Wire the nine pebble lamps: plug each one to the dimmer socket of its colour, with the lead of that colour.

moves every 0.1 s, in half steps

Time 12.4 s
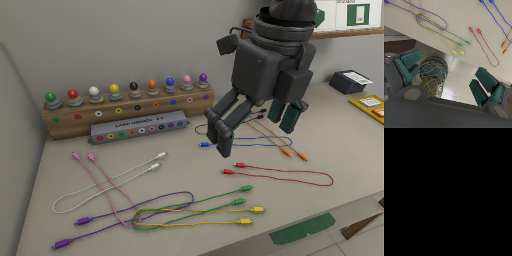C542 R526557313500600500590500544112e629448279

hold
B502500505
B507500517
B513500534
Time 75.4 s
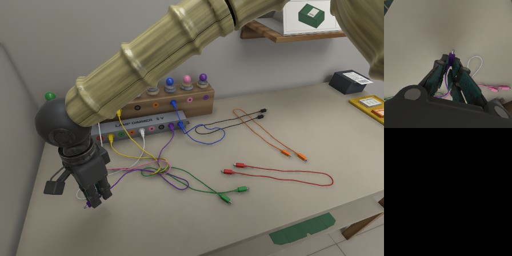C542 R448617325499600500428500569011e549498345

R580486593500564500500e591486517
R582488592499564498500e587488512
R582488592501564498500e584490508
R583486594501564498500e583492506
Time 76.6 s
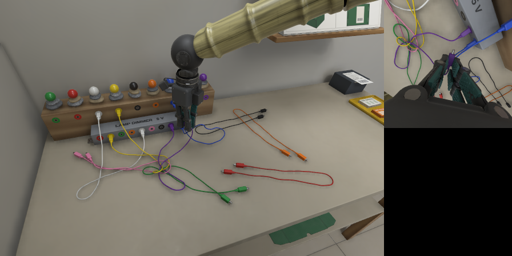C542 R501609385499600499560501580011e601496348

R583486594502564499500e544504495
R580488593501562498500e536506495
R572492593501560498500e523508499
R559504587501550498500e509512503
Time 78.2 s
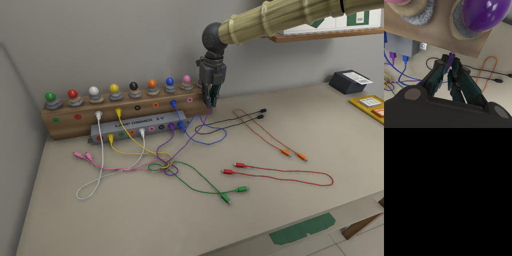C542 R521611420500600499595500531011e603502350

R494500521504500501500
R492500521
R492500521
hold
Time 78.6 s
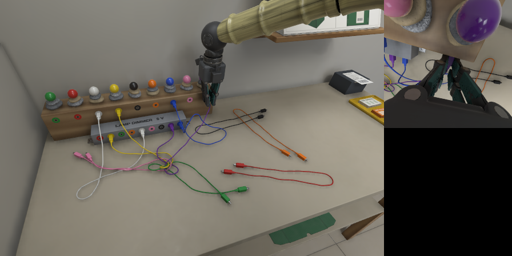C542 R520611422500600500595500531011e601503350

hold
R498500507
R499500502504500501517
R498500501
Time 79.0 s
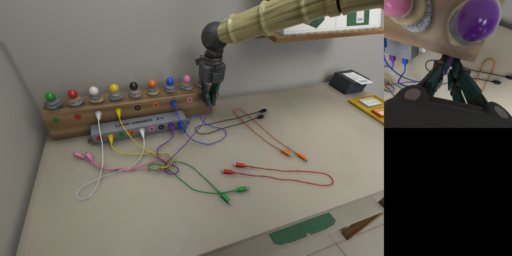C542 R520611422500600501595500531017e601502350

hold
R501496496
R501494498501500502500
R499480498e512500498
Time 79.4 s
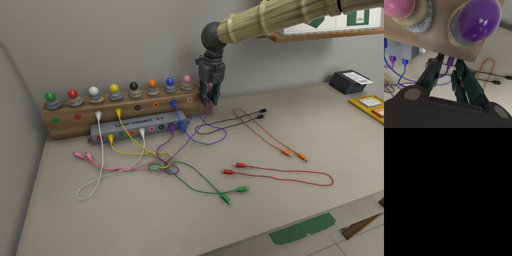C542 R520611422500600501595500531028e602502350

R499460498e513490494
R501434496e513476488
R500412494499500498500e514468483
R500404494498500499500e514468483
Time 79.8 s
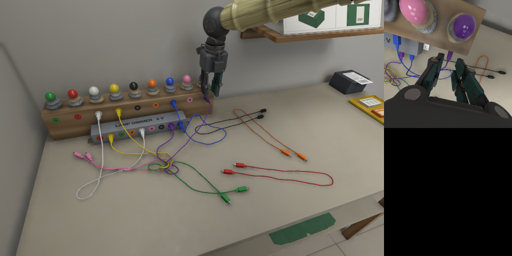C542 R520598421500600501595500531028e605497348

R504406493498502499503e517468480
R530424481498508501500
R559446468499518502540
R580476476500544506540e588494472
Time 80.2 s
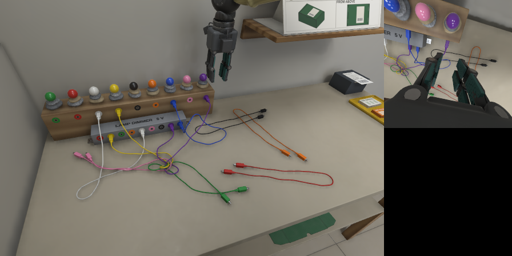C542 R527582417499600500597501524043e615491342

R581502492498564507529e580506476
R550514500497546505500
R516508499
R499500496499502498500
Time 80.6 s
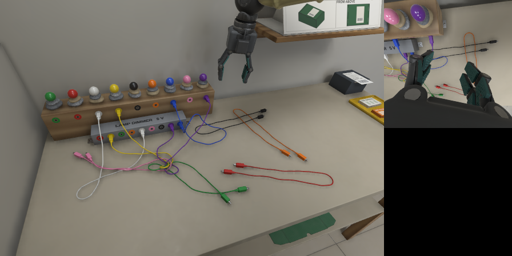C542 R538583417494600500600506494072e627492339

R496496495
hold
hold
hold
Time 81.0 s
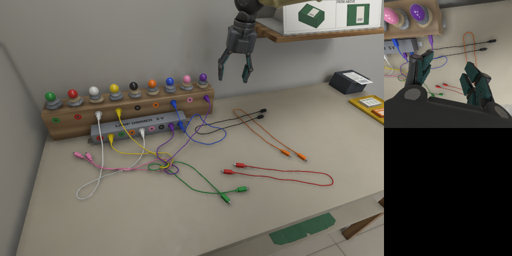C542 R538582417495600500600505494072e626492339

hold
hold
hold
hold
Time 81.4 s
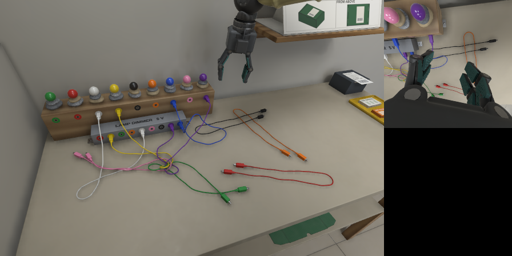C542 R538583417495600500600505494072e626492339

R500500500
R499498498
R499498498
hold
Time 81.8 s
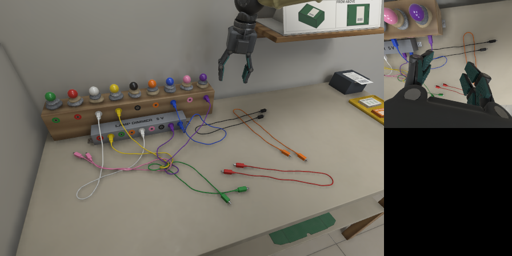C542 R538583417495600500600505494072e626492339

hold
hold
Re495490497
Re478466490
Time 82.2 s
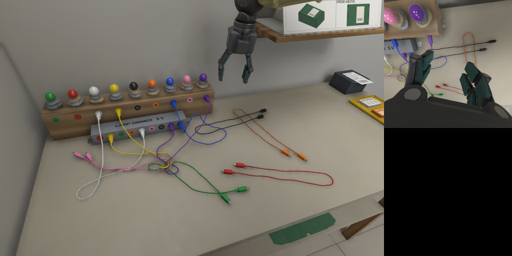C542 R538583417495600500600505494072e626492339

Re461448482
Re452442481
Re450444479
Re448448480
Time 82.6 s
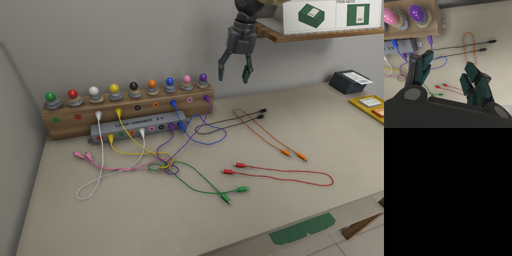C542 R538583417495600500600505494072e616480335

Re446454481
Re444456481
Re442460482
Re442462482
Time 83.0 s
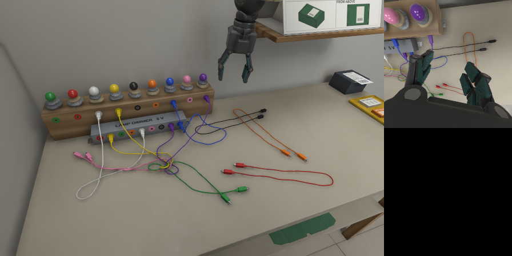C542 R538583417495600500600505494072e604470331

Re440464480
Re437468479
Re435472480
Re436474482
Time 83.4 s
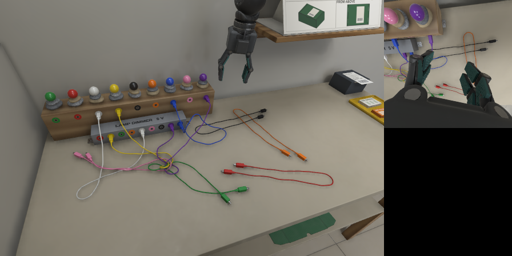C542 R538583417495600500600505494072e591463327

Re436478482
Re436482482
Re439486483
Re459490489
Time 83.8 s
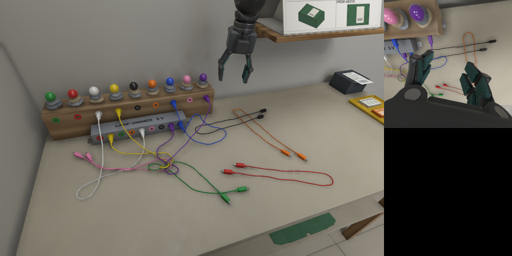C542 R538583417495600500600505494072e577460323

hold
hold
hold
hold
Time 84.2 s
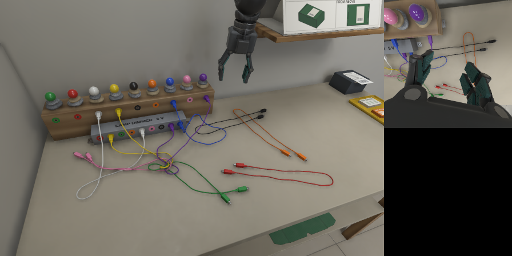C542 R538583417495600500600505494072e575459323

R511506488501508502500
R527518477501520504500
R547532463502534508500
R563542452503546511500
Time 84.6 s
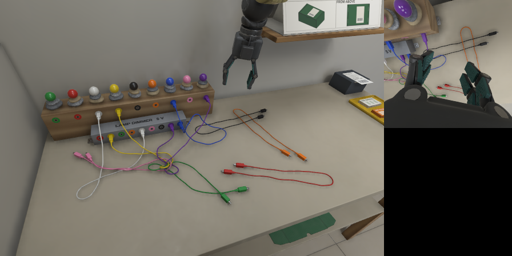C542 R544587413492600502598508480072e578457321

R577554450505556511500
R582562461505564511500
R576570496507570510500
R568574532509574510500
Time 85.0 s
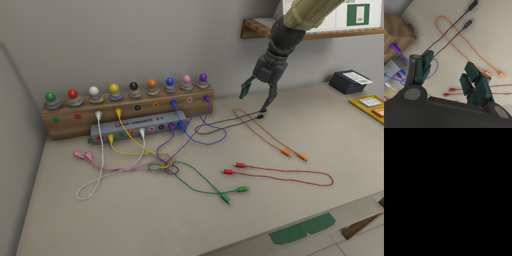C542 R560600406486598512577518439072e584456320

R556570556509570508500
R543560566507560504500
R529542556507544502500
R518526539506530500500
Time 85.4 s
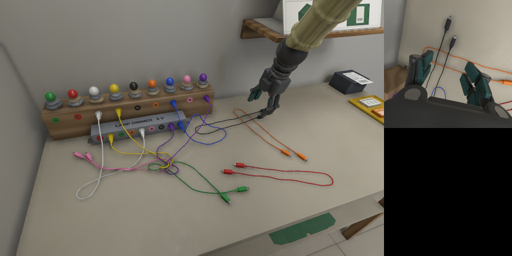C542 R570614418489597522542524413072e580465329

R508510521
R502502506502504499500
R498498499
hold
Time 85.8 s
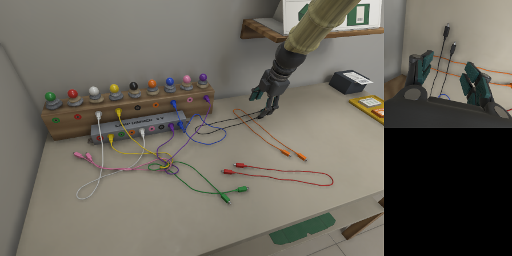C542 R571616421491597524536526410072e578467330

hold
hold
R499496498
R497496497
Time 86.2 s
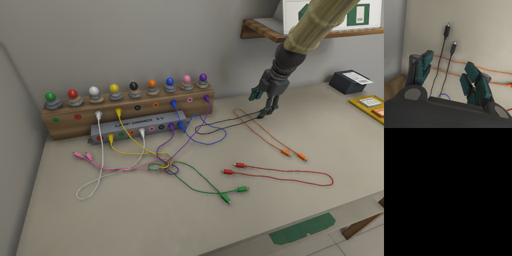C542 R571615421491597524536526410072e577467330

R497496497
hold
hold
R505514503500498500460
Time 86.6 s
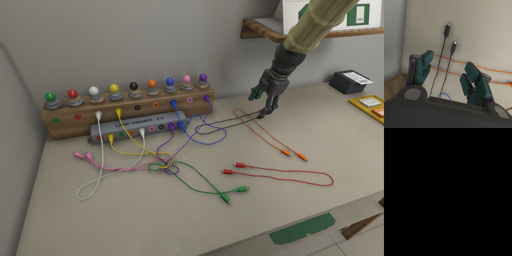C542 R571615421491597524536526410072e577467330

R509532508500498500460
R512552513501496502460
R511562516501496502478
R507556510
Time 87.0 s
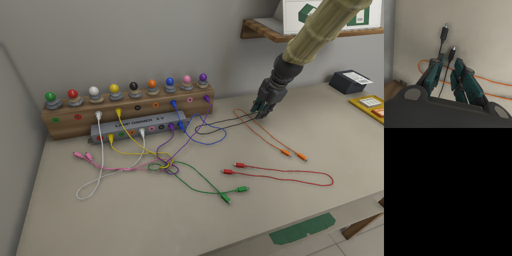C542 R573627424489597524538526411024e581474336

R500540508500498500500
R495518504
hold
R499500496500500500476
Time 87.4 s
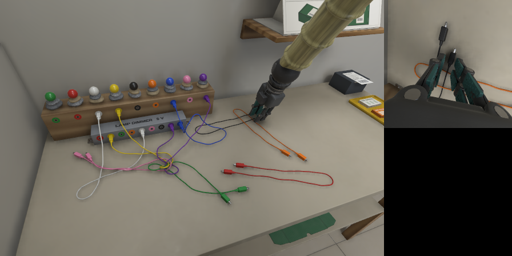C542 R573630425489597523539526412021e582478339

hold
hold
R500508500500502500500
hold
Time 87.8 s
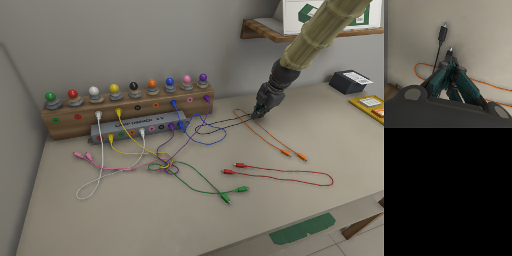C542 R573630425490597524538526411000e582478339

hold
hold
R501498502
R499494504500498500530
R497494505
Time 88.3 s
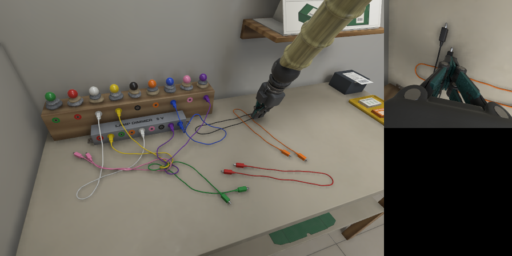C542 R573630425489597524539526411003e582478339

R497494503500500500500
R497498503
hold
hold
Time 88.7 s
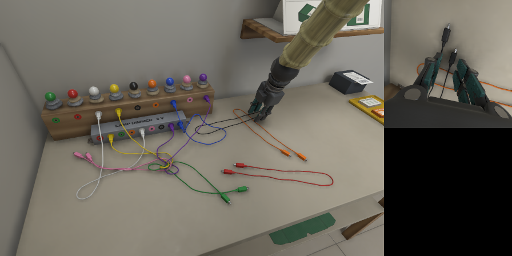C542 R573629426489597523538526411036e581478339

hold
hold
R505498496496500501483
R509500495490500503500
R508504498490500503500
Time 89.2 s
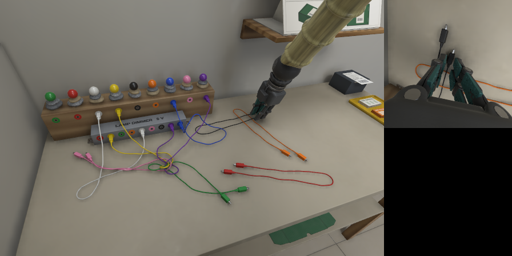C542 R574629425488597519538523410019e582479339

R500510500494500500500
R496510501496500499500
R496504501498500499500
R500500500498500499500
